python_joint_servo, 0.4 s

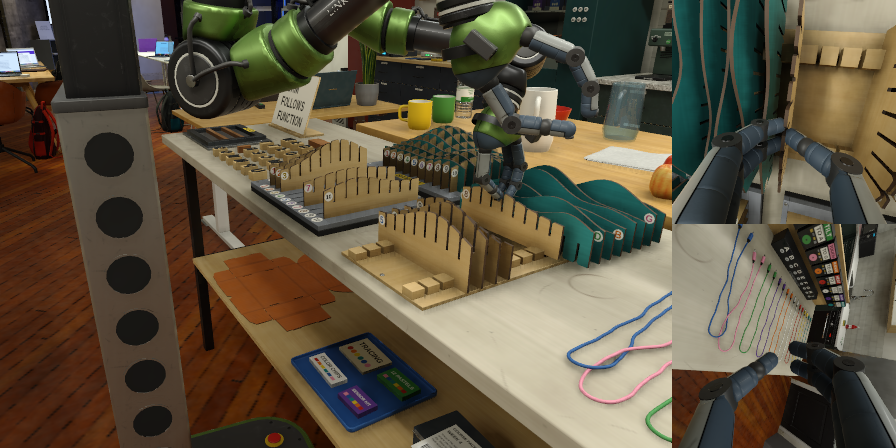R joints 47 -17 142 0 -111 -1, 336 -489 286, 57 -58 -59, 41 -42 81, 12, tips 0 -15 145, 12 14 147, -12 14 147. L joints -41 40 41 24 -99 48, 508 -192 93, 18 -3 -98, -97 -14 -17, 0, tips 0 8 144, 12 -7 146, -12 -6 146. Torso joints 816. Base. Camera -100 -905 381, 35 86 -36, 92 -38 -1
right.servo_j([0.819, -0.293, 2.481, 0.007, -1.941, -0.017])
right.gripper.move(0.012)
right.move_thumb(0.000, -0.015, 0.145)
right.move_index(0.012, 0.014, 0.147)
right.move_middle(-0.012, 0.014, 0.147)
left.servo_j([-0.716, 0.696, 0.724, 0.424, -1.730, 0.841])
left.gripper.move(0.000)
left.move_thumb(0.000, 0.008, 0.144)
left.move_index(0.012, -0.007, 0.146)
left.move_middle(-0.012, -0.006, 0.146)
torso.move(0.816)
base.move(0.000, 0.000, 0.000)

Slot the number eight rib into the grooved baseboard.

right.gripper.move(0.013)
right.move_thumb(0.000, -0.016, 0.146)
left.servo_j([-0.716, 0.648, 1.006, 0.452, -1.928, 0.947])
left.move_thumb(0.000, -0.016, 0.130)
left.move_index(0.012, 0.013, 0.135)
left.move_middle(-0.012, 0.014, 0.135)
